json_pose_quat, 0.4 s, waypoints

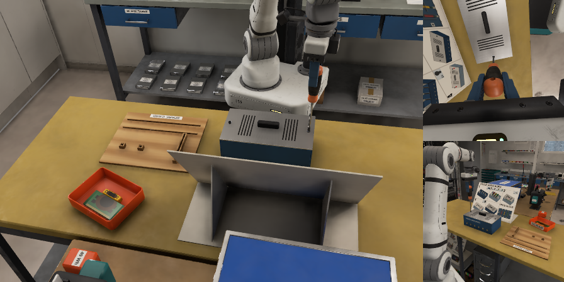R 462 320 1146, 1 0 -100, -99 -14 -1, 31. Camera 1295 542 1712, -62 -40 -67, -49 87 -7
{"arm": {"position": [0.462, 0.320, 1.146], "rotation": [0.004, -0.754, 0.657, -0.002], "gripper": 0.031}}

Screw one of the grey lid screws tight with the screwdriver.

{"arm": {"position": [0.463, 0.320, 1.150], "rotation": [0.003, -0.711, 0.703, 0.001], "gripper": 0.000}}
